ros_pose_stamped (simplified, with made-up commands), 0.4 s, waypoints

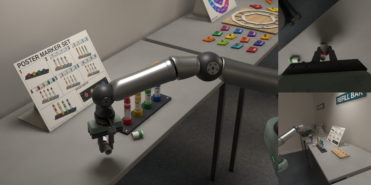R 740 153 831, 3 -7 -100, 87 49 -1, 25. Base. Camera 529 1259 1712, 7 -86 -51, -100 -7 -1
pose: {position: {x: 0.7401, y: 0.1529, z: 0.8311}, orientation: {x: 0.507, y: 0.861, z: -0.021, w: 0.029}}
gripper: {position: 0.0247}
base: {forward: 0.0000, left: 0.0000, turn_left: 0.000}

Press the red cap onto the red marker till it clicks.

pose: {position: {x: 0.7298, y: 0.1176, z: 0.9006}, orientation: {x: 0.519, y: 0.819, z: -0.156, w: 0.189}}
gripper: {position: 0.0003}
base: {forward: -0.0001, left: -0.0001, turn_left: 0.000}
